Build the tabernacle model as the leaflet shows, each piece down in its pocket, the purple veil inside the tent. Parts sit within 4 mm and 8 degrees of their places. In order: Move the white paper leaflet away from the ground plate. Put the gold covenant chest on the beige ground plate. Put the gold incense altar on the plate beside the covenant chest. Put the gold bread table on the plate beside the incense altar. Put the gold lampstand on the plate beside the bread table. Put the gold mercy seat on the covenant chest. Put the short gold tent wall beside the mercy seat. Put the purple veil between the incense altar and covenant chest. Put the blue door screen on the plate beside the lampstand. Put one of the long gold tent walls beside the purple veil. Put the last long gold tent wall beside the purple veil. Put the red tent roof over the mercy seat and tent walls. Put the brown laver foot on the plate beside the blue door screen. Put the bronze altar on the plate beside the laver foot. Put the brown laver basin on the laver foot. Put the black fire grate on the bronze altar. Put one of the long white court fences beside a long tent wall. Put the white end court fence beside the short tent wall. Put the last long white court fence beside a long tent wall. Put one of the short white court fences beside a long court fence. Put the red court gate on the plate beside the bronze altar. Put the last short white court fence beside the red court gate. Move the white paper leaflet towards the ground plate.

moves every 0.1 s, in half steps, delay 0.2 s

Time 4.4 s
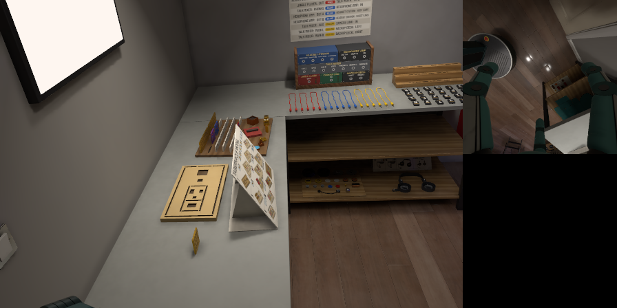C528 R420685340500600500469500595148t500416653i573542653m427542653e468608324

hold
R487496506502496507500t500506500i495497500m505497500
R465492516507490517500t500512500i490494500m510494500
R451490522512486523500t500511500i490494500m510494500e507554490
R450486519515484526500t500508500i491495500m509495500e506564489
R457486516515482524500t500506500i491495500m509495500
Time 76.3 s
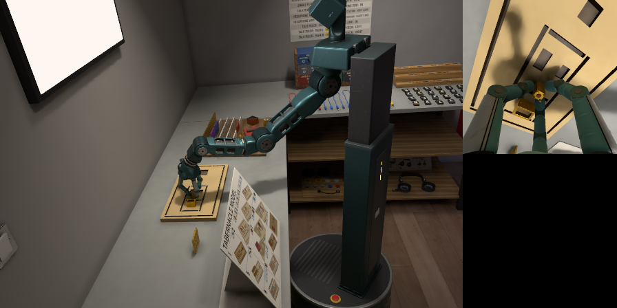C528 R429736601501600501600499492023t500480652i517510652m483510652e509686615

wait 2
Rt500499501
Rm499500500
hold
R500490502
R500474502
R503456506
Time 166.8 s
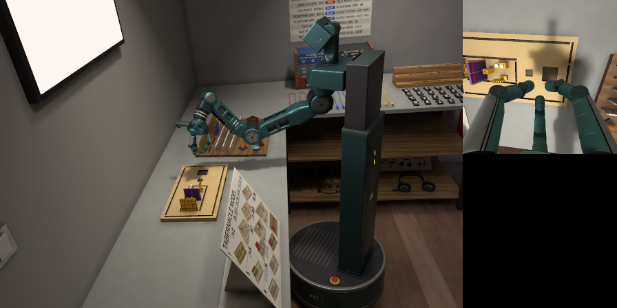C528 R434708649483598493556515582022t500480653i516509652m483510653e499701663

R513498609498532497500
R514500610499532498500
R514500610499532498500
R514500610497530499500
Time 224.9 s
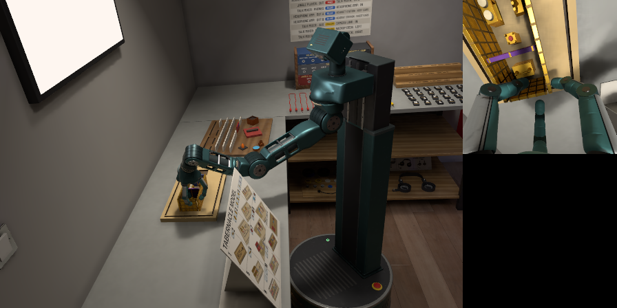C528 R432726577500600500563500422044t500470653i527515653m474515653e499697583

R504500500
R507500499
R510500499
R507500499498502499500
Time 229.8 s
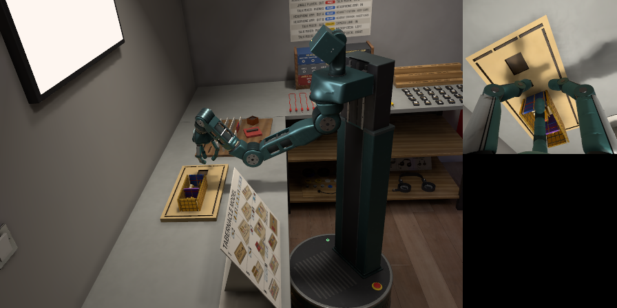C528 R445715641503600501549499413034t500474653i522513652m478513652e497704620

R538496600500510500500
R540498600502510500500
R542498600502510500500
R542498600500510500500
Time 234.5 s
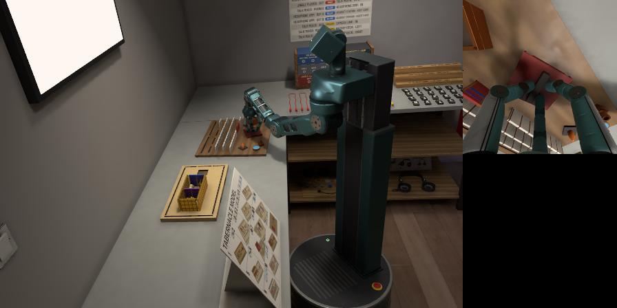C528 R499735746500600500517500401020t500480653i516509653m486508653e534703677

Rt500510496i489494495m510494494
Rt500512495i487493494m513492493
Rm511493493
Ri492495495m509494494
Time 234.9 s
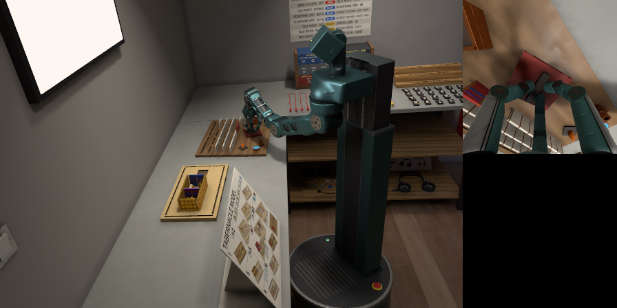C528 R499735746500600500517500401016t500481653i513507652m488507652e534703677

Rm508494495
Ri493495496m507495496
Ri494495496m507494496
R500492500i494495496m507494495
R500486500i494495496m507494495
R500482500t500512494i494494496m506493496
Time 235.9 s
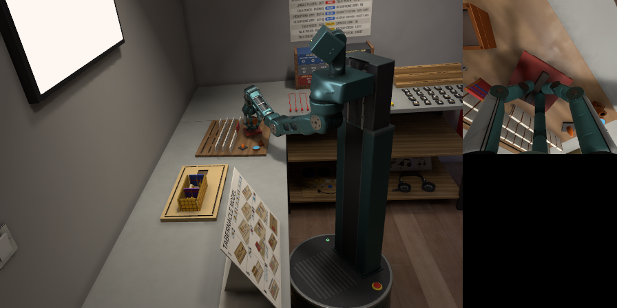C528 R499732746500600500517500401012t500480653i510506650m490506651e533702678

R500498500t500513494i496493497m505492496
Ri496493497m505492496
Ri496493497m504492497
Ri496493497m504492497
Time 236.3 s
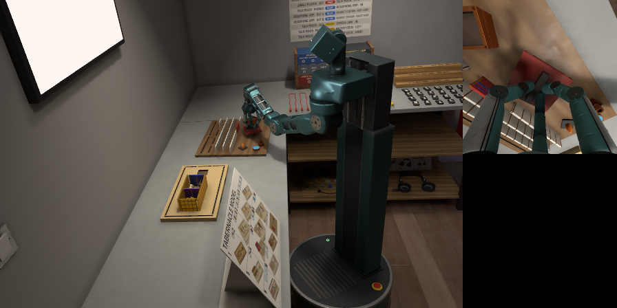C528 R499730746500600500517500401012t500480653i511506650m490506651e533701678

R500492500i496493497m504492497e500496500
R500482500i496493497m504492496e500486500
R500470500i496493497m504492496e500474500
R500460498i497493497m504491497e500466500
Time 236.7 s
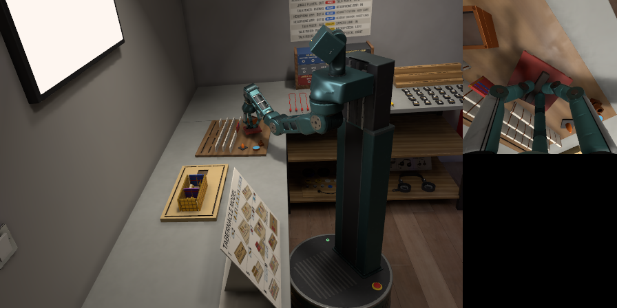C528 R499730746500600500517500401012t500480653i511506651m490506651e533700678

R502458498i497493497m503492497e500464500
R500462500i497493497m503491497e502464500
R500464500i497492497m503491496e502464500
R500466500i497492498m503491497e502464500
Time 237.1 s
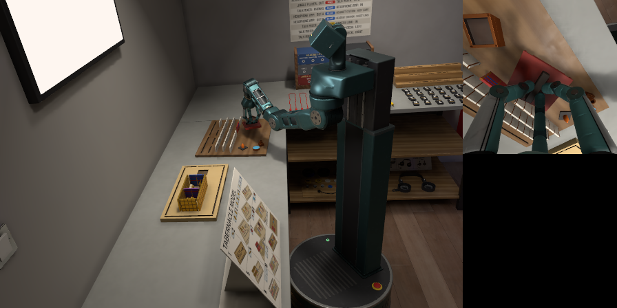C528 R499722746500600500517500402013t500480653i511506651m490506651e533694678

R500462500i498492498m503492497e502464500
R500466500t500514494i498492497m503492497e502466500
R500466500i498492497m503492497e502468498
R500466498i498492497m503492497e502468498
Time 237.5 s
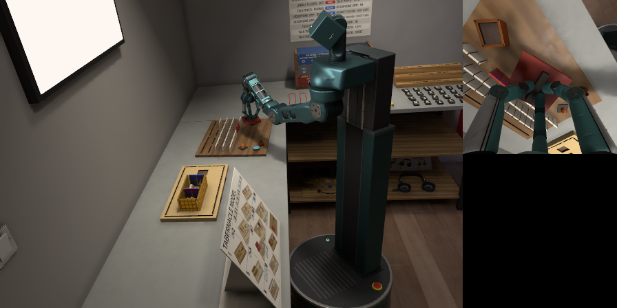C528 R499714746500600500517500401013t500480653i511506651m490506651e533686678

R500464500i498492497m503492497e502466500
R500466500i498492497m503492497e502468500
R502466500t500514493i498492497m503492497e502468500
R502464500i498492497m503492497e502466498
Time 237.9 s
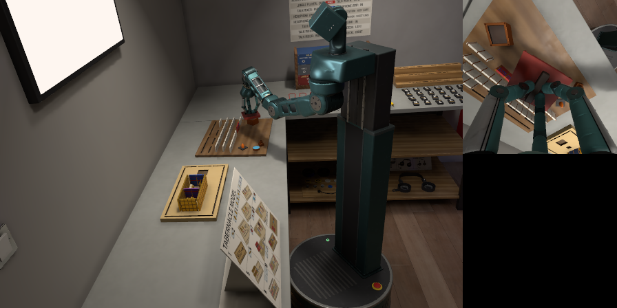C528 R499707746500600500517500401013t500481653i511506651m490506651e533678678

R500462500i498492497m503492497e502464498
R500464500i498492498m503492497e500464498
R500464498i498492498m503492497e500464498
R500462498i498492498m503492497e502464498
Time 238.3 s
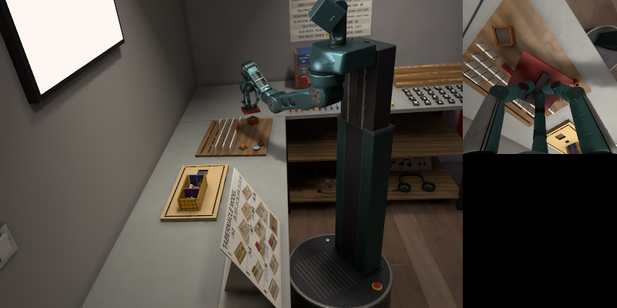C528 R499699746500600500517500401013t500481653i511506650m490506651e533671678

R500460500i498492497m503492497e500462500
R500464500i498492497m503492497e500466500
R500468500i498492497m503492497e502468500
R500472500i498492497m503492497e502470498
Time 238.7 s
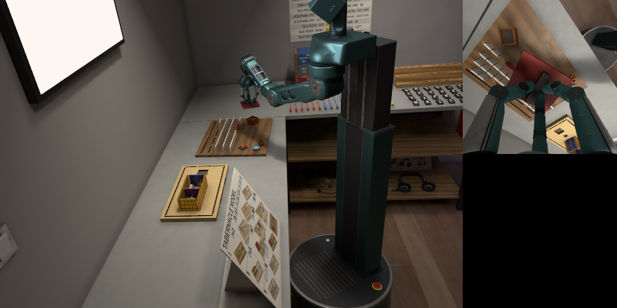C528 R499691746500600500517500401013t500481653i511506651m490506651e533663678

R500480500i498492498m503492497e503474496
Ri498492498m503492497
Ri498492498m503492497
Ri498492497m503492497
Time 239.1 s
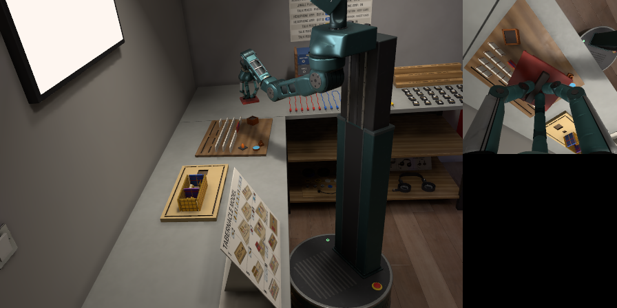C528 R499685746500600500517500401013t500481653i511506651m490506651e533656678

Ri498492497m503492497
Ri498492497m503492497
R500498496i498492497m503492497
R492500481500496500500i498492497m503492497
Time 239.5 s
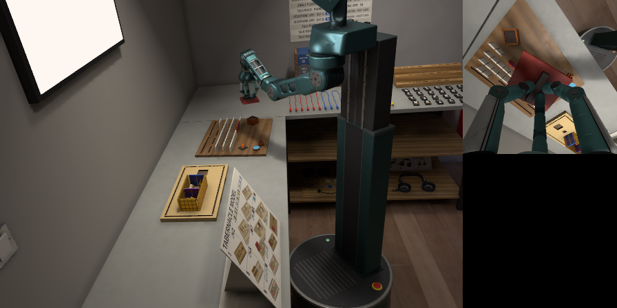C528 R499686746500600500517500401013t500481653i511506651m490506651e533656678

R481504462500492500500i498492498m503492497
R471506439500488502500i498492498m503492497
R462510420500484502500i498492498m503492497
R457512406500482500500i498492497m503492497
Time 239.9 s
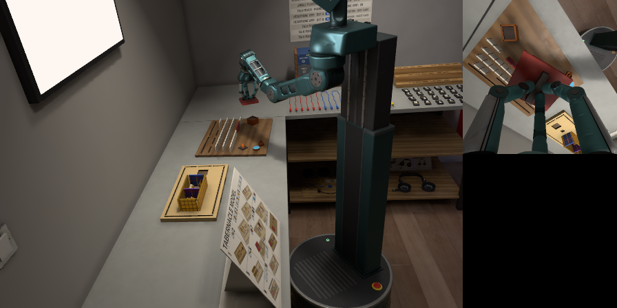C528 R497686743500600500520500402013t500481653i511506651m490506651e532659676

R454512401500480500500i498492497m503492497
R454510399498478500500i498492497m503492497
R454510401498478500500i498492497m503492497
R452512401498478500500i498492498m503492497
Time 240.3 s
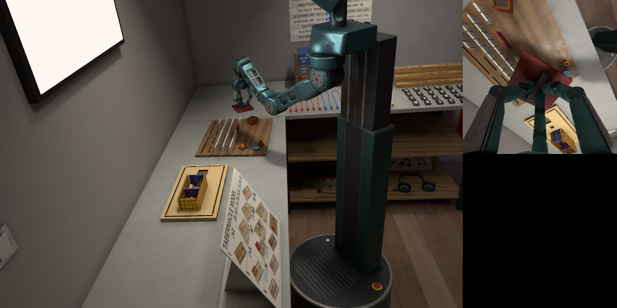C528 R488688723499600501533501406013t500481653i511506651m490506651e528670665

R452512399500476500500i498492498m503492497
R454510399500476500500i498492498m503492497
R456510401498476500500i498492497m503492497
R456510401498476502500i498492497m503492497
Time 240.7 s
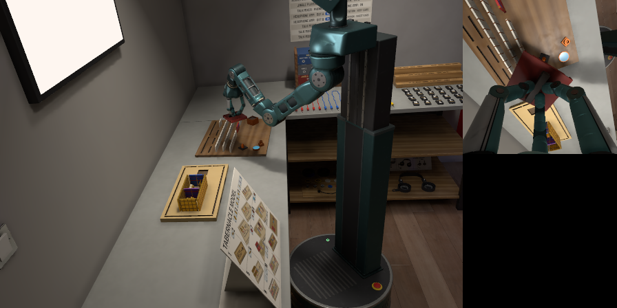C528 R478691702499600501549501413013t500481653i511506651m490506651e524677653

R456510401500474502500i498492497m503492497
R456510399500474500500i498492497m503492497
R456510399498474500500i498492497m503492497
R456510399498474502500i498492498m503492497
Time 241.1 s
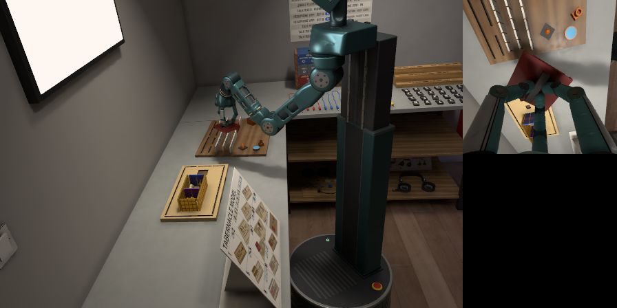C528 R468693680498600501564502423013t500481653i511506651m490506651e521682642

R456510399500474502500i498492498m503492497
R456512399500474502500i498492498m503492497
R456512401500474502500i498492497m503492497
R458512400500476502500i498492497m503492497
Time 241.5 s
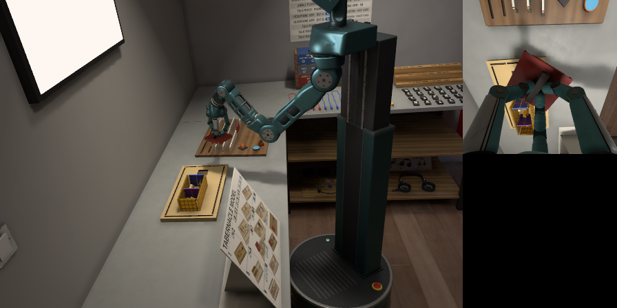C528 R458696658497600501578503437013t500481653i511506651m490506651e519684630

R458512398500476502500i498492497m503492497
R458512398500474502500i498492497m503492497
R458514398500474502500i498492498m503492497
R460516400500476502500i498492498m503492497
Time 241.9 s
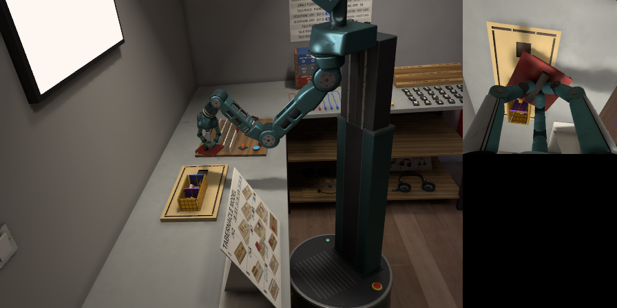C528 R449698636496600501588504453013t500481653i511506651m490506651e516684619

R460518400500478502500i498492498m503492497
R460520398500478502500i498492497m503492497
R460524400500478502500i498492497m503492497
R462532402500478502500i498492497m503492497
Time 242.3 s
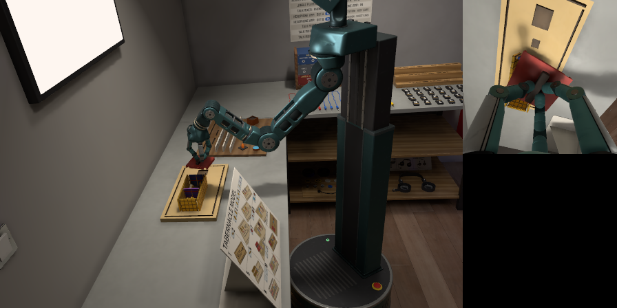C528 R440702614495600501595505470013t500481653i511506651m490506651e514683609

R465536409500480502500i498492497m503492497
R474540431500486502500i498492497m503492497
R482538454500490502500i498492498m503492497
R491528477i498492498m503492497
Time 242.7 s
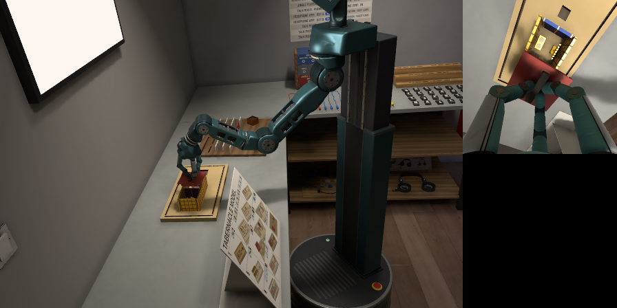C528 R431709593495600501599505486013t500481653i511506651m490506651e511679600

R497516492498498502500i498492498m503492497
R500510500i498492497m503492497
Ri498492497m503492497
Ri498492497m503492497
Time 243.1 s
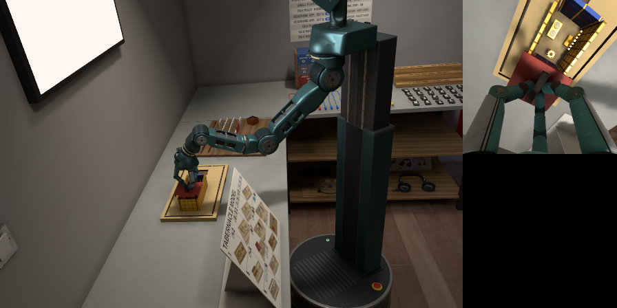C528 R429715586494600501599506491013t500481653i511506651m490506651e511679597

Ri498492497m503492497
Ri498492497m503492497
Ri498492498m503492497
Ri498492498m503492497
Ri498492498m503492497
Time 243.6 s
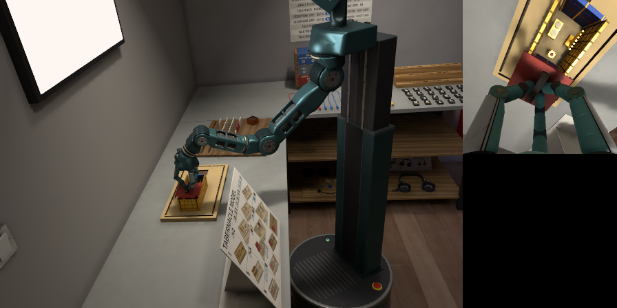C528 R429716586494600500599506491013t500481653i511506650m490506651e512679597

Ri498492497m503492497
Ri498492497m503492497
Ri498492497m503492497
Ri498492497m503492497
